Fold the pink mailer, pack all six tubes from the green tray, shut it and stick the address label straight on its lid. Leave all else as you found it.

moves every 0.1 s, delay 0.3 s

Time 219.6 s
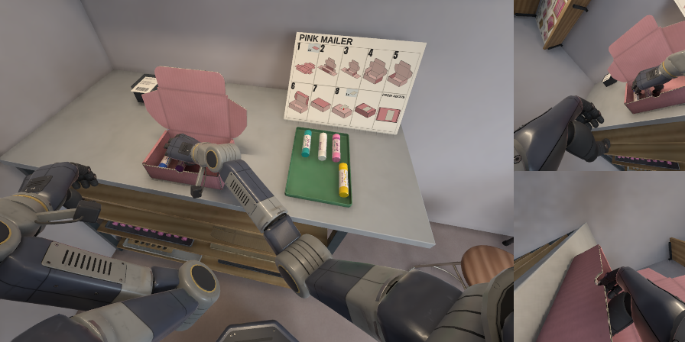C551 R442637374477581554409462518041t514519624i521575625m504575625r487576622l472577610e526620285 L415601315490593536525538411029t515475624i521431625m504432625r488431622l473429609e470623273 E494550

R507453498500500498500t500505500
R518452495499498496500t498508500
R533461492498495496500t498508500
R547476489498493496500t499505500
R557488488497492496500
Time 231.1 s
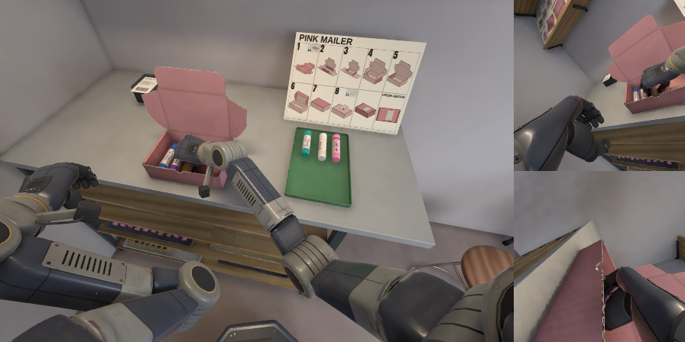C551 R448638373483583553406469518020t515529624i521564626m504563625r488559622l472560610e529621285 L415601315490593536525538411029t515475624i521431625m504432625r488431622l473429609e469624272 E494550

Rt501505499i500496499m500499500
Rt500499500i500501500m500501500
Rt500498500i500502500m500502500r500502500l500502500
Rt500497500i500503500m500503500r500504500l500504500
Rt500496500i500504500m500504500r500505500l500505500
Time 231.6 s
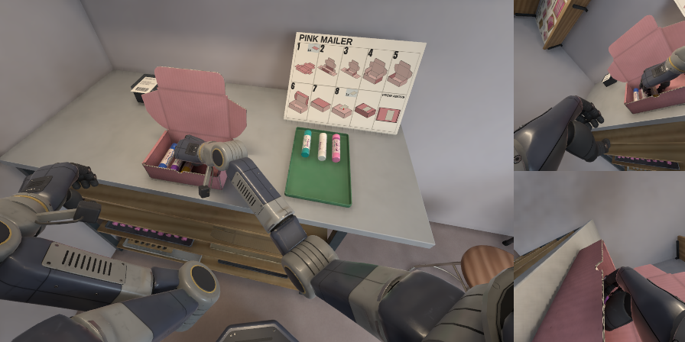C551 R448638373483583553406469518021t515528624i521565626m504563625r488559622l472560610e529621285 L415601315490593536525538411029t515475624i521431625m504432625r488431622l473429609e469624272 E494550

Rt500491500i500509500m500509500r500510500l499513500
Rt501489500m500509500r500511500l500514500
Rt501489500r500511500
Rt502491500
Rt502492500
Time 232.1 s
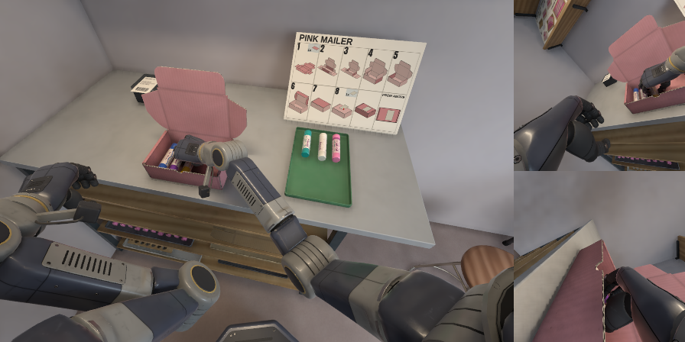C551 R448638373483583553406469518030t514525624i521570626m504569625r488564622l472567610e529621285 L415601315490593536525538411029t515475624i521431625m504432625r488431622l473429609e470624272 E494550

hold
Rt503494501i500499500
R501493499
R502481499
R503464499500500500500t501501500
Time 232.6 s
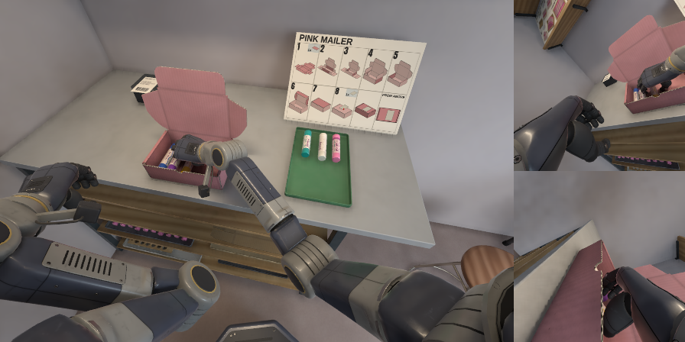C551 R448638373483583553406469518043t514518623i521576626m504575625r487575622l472577610e529621285 L415601315490593536525538411029t515475624i521431625m504432625r488431622l473429609e470624272 E494550

R505452498499500499500t499505500
R517454494499500498500
R533465488498500497500
R546479484497499497500t499502500
R554489482497499497500
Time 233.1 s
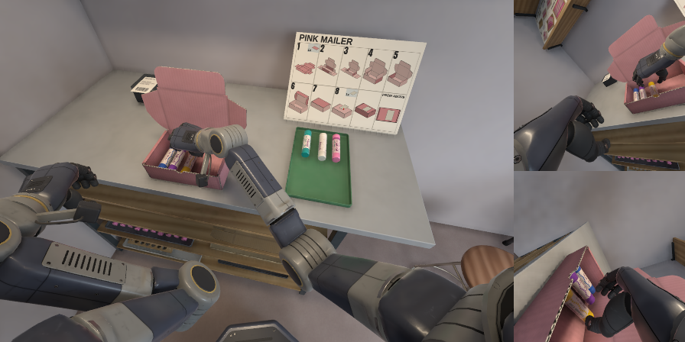C551 R449624372483584552406470518045t516515624i521575626m504575625r487575622l472578610e527618288 L415601315490593536525538411029t515475624i521431625m504432625r488431622l473429609e469624272 E494550

R558497484497500497500e518513491
R559500487496500497500
R559503491496499497500
R560505496497499497500
R560507502497500497500
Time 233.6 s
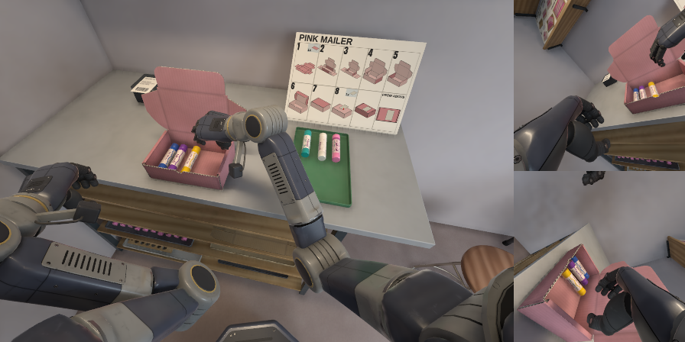C551 R474613365488586549405476518042t515518624i521575626m504575625r487575622l472578610e535622286 L415601315490593536525538411029t515475624i521431625m504432625r488431622l473429609e469623272 E494550

R559508509497500497500
R557509517497500497500
R555508524497500497500
R551507530496501496500
R547505535496501496500
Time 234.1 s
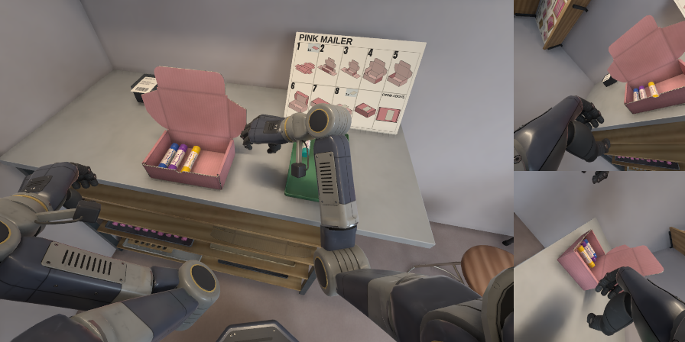C551 R507616365492589544403482519042t515518624i521575626m504575625r487575622l472578610e546625285 L415601315490593536525538411029t515475624i521431625m504432625r488431622l473429609e469623273 E494550

R544502539497501496500
R540501542497501496500
R531507535497501496500
R520515523498501497500
R509514511
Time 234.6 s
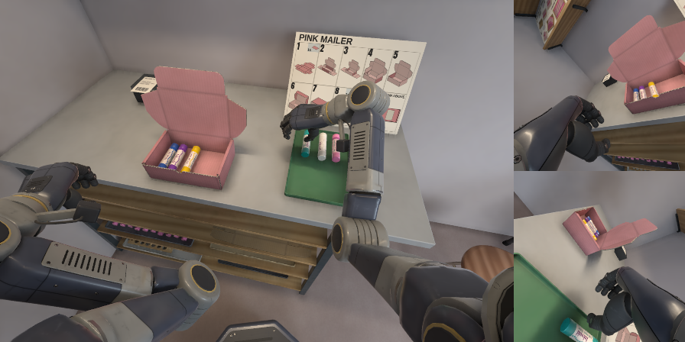C551 R534620382498593538403489520042t515518624i521575626m504575625r487575622l472578610e555615298 L415601315490593536525538411029t515475624i521431625m504432625r488431622l473429609e469623272 E494550

R502506503
hold
hold
hold
R500499499
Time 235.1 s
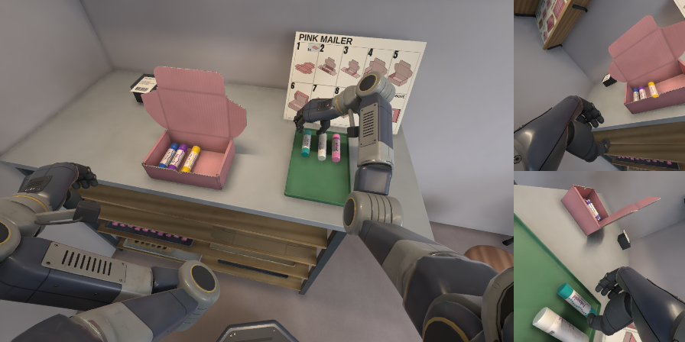C551 R544625394502594534403494522042t515518624i521575626m504575625r487575622l472578610e559607305 L415601315490593536525538411029t515475624i521431625m504432625r488431622l473429609e469623272 E494550

hold
R499498499
hold
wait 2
R500510498
R500521498
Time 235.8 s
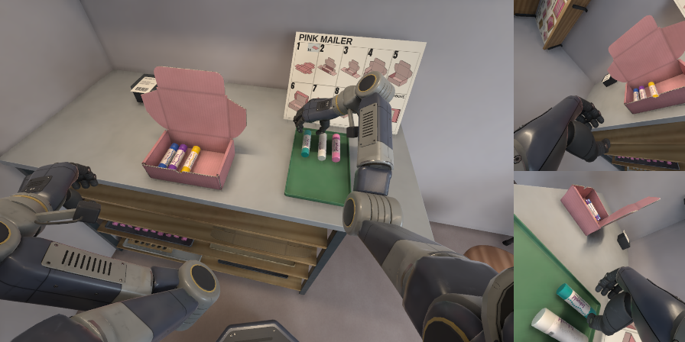C551 R544625394502594535403494522042t515518624i521575626m504575625r487575622l472578610e559607305 L415601315490593536525538411029t515475624i521431625m504432625r488431622l473429609e469623272 E494550

R500522499
R500518499
R499517499
R499516499
R500509499
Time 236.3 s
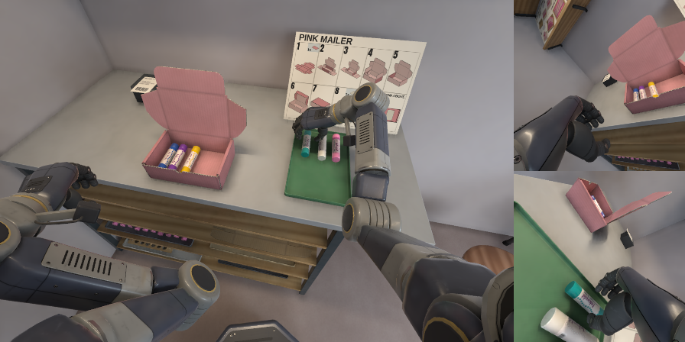C551 R544633394502594534403494522042t515518624i521575626m504575625r487575622l472578610e559609303 L415601315490593536525538411029t515475624i521431625m504432625r488431622l473429609e469623272 E494550

hold
hold
hold
Rt500504500i500494500m500496500r500496500l501497500
Rt500505500m500495500r500495500
Rt500505500i500493500r500495500l500496500
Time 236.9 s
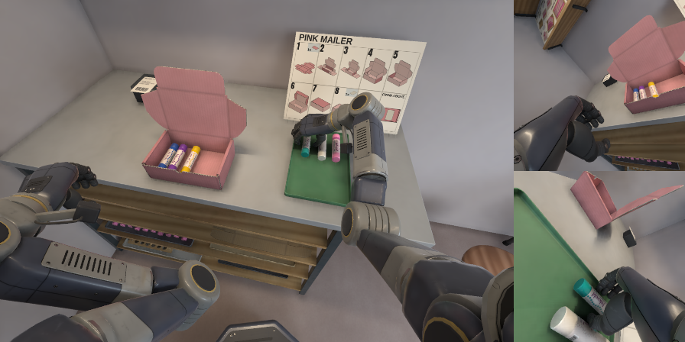C551 R544639394502594535403494522042t515518624i521575626m504575625r487575622l472578610e559611302 L415601315490593536525538411029t515475624i521431625m504432625r488431622l473429609e469623272 E494550

Rt500505500i500493500m500495500r500495500l500497500
Rt500504500i500493500m500495500r500495500l500496500
Rt500504500i500493499m500495500r500495500l500496500
Rt500505500i500493499m500495500r500495500l500496500
Rt500500499i500498499m500495500r500495500l500495500
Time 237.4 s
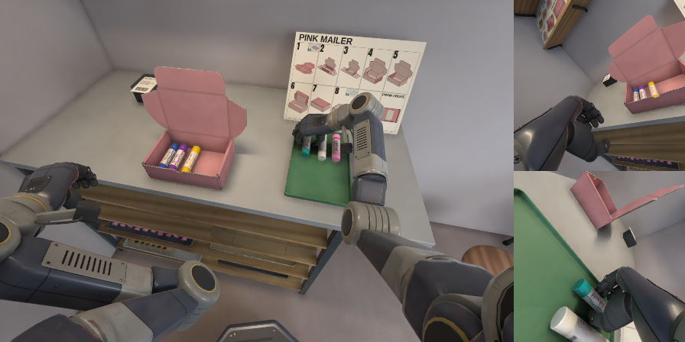C551 R544638394502594535403494522028t515525625i521566626m504569625r488569622l472573610e559611302 L415601315490593536525538411029t515475624i521431625m504432625r488431622l473429609e469623272 E494550

Rm500495500r500495500l500495500
Rt500503499i500498499m499500500r500494500l500493500
Rt501511498i500495499m500500499r500495500l500492500
Rt501518496i500492498m500499499
Rt501521495i499489497m501496498r500497499
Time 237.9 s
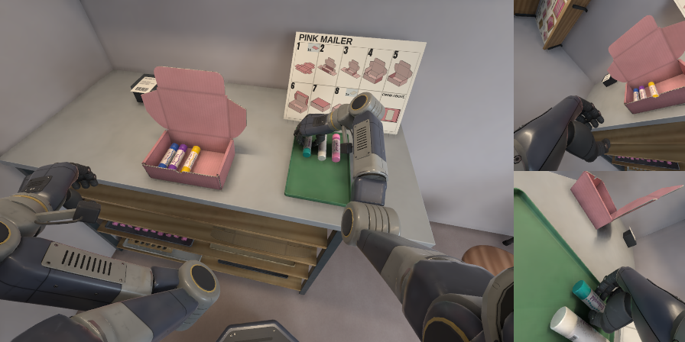C551 R544638394502594535403494522024t515524624i521562625m504562626r488561622l472566610e559611302 L415601315490593536525538411029t515475624i521431625m504432625r488431622l473429609e469623272 E494550

Rt501519495
Rr501496498
R499498499i500488496
R499493499
R500485499r500498499
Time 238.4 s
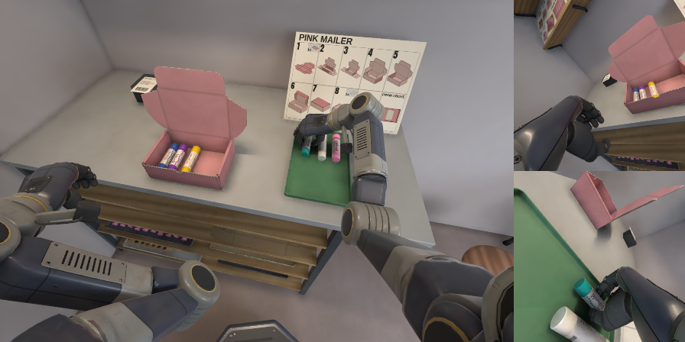C551 R544638394502594535403494522021t515527624i520563626m504563625r487558622l472559610e559611302 L415601315490593536525538411029t515475624i521431625m504432625r488431622l473429609e469623272 E494550

R500474498
R497466496
R485468485500499502500
R472473474501499503500
R465479467502500504500e481518485
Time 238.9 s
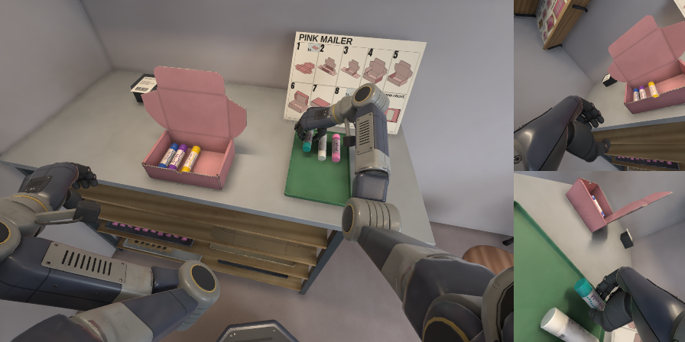C551 R544630394502594535403494522021t516527624i521562626m504563625r488558621l472559610e559610303 L415601315490593536525538411029t515475624i521431625m504432625r488431622l473429609e469623272 E494550

R461482464501500504500
R460481464501499504500
R460479466501499504500
R458477469501499504500
R456477472500499503500
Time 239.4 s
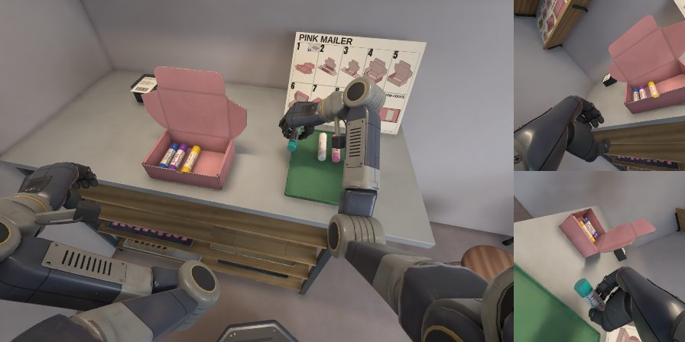C551 R527617378496593537403488521021t516527624i521562626m504563625r488558621l472559610e552616298 L415601315490593536525538411029t515475624i521431625m504432625r488431622l473429609e469623272 E494550

R452479478500500502500
R449484485500500502500
R446492493500499501500
R445500500499499500500
R446509506
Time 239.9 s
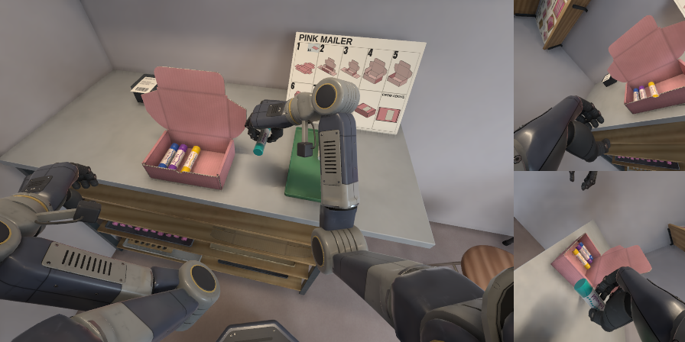C551 R502606364491592538404482520021t516527624i521562626m504563625r488558621l472559610e543619293 L415601315490593536525538411029t515475624i521431625m504432625r488431622l473429609e469623272 E494550

R448515511500499499500t500518495
R450520515500499499500
R455522516500500499500
R474514509
R492504502
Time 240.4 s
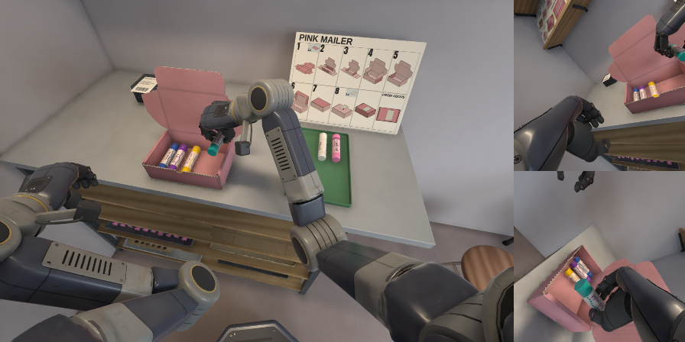C551 R472609366491593536403483518021t515527624i521562626m504563625r487558621l472559610e533615295 L415601315490593536525538411029t515475624i521431625m504432625r488431622l473429609e469623272 E494550

hold
hold
R502500500
hold
R502500500
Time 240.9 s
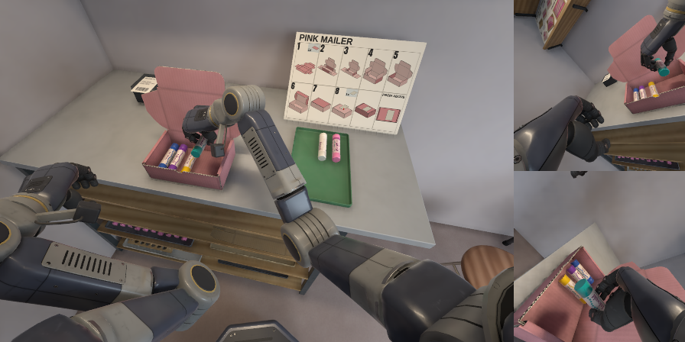C551 R462614370492593536403484519021t515527624i521562626m504563625r487558621l472559610e528612296 L415601315490593536525538411029t515475624i521431625m504432625r488431622l473429609e469623272 E494550

R502500500
hold
hold
R493513501500500501500
R486526502500500503500
R489531500
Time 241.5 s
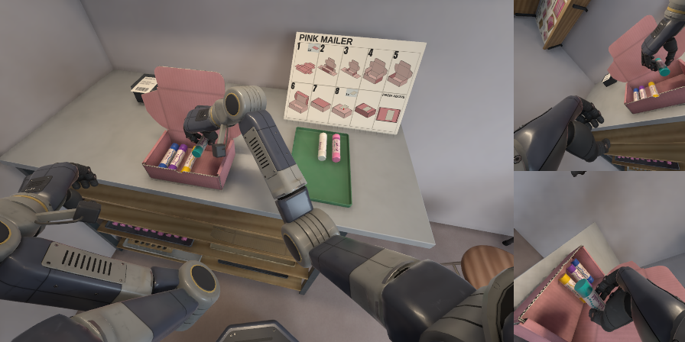C551 R462615370492593537403484519021t515527624i521562626m504563625r487558621l472559610e528612296 L415601315490593536525538411029t515475624i521431625m504432625r488431622l473429609e469623272 E494550

R496530499
R500530499
R501527499
R501520499
R499513499501500501500
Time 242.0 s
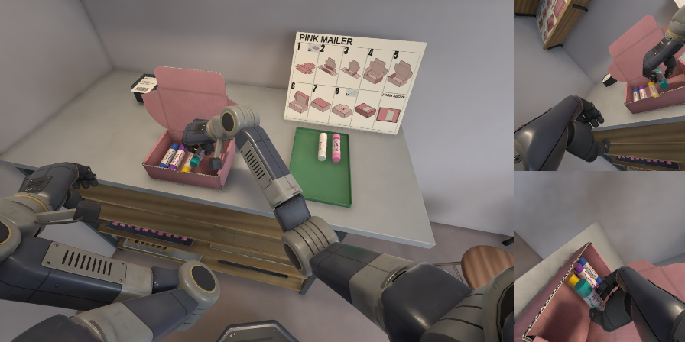C551 R458628371490593536403482519021t515527624i521562626m504563625r487558621l472559610e529615292 L415601315490593536525538411029t515475624i521431625m504432625r488431622l473429609e470623272 E494550

R494507501501500503500
R490503501501500504500
R493500501501500503500
hold
R500499499
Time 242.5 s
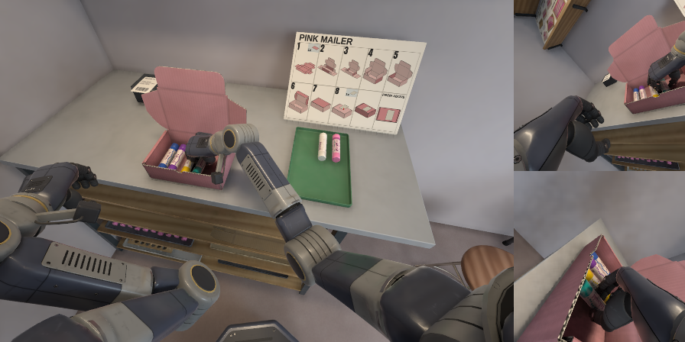C551 R457638371488592537404480519021t515527624i521562626m504563625r487558621l472559610e530618290 L415601315490593536525538411029t515475624i521431625m504432625r488431622l473429609e469623272 E494550

hold
hold
hold
R500499498
R500498497
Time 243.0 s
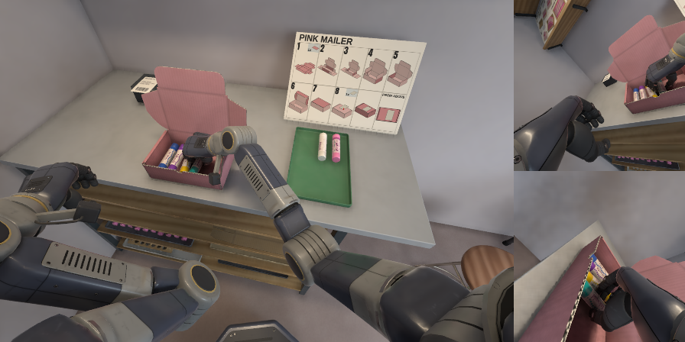C551 R455638372485591538404477518021t515527624i521562626m504563625r487558621l472559610e529618289 L415601315490593536525538411029t515475624i521431625m504432625r488431622l473429609e469623272 E494550

hold
R500499499
hold
hold
Rt500509498i500494498m500498499r500499500
